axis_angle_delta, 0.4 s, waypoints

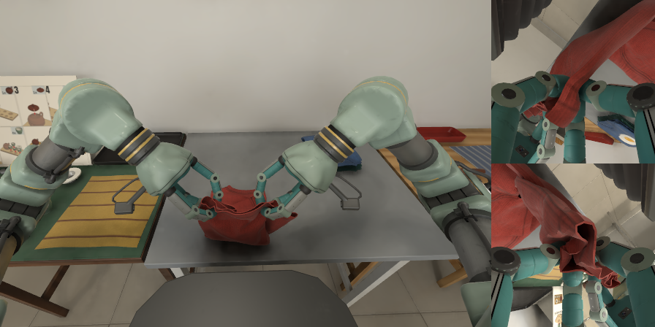R 336 -46 172, -17 63 -76, -37 67 64, 2, tips 0 -10 143, 8 3 143, -7 4 143. L 337 54 171, -17 -63 -76, 38 67 -64, 2, tips 0 10 143, 10 -3 143, -7 -2 142. Base. Camera 109 -2 486, 75 -2 -67, -3 -100 0

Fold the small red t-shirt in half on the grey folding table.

right position: 1.9 0.0 -0.5; rotation: 0.03 1.00 0.00 4.7; gripper: 1.9; thumb: 0.0 2.1 -1.4; index: -2.6 -1.4 -2.2; middle: 2.5 -1.4 -2.1
left position: 1.9 0.1 -0.4; rotation: 0.03 1.00 0.00 4.7; gripper: 1.8; thumb: 0.0 -1.9 -1.2; index: -2.8 1.3 -2.2; middle: 2.5 1.2 -2.0
base: 0.0 0.0 0.0
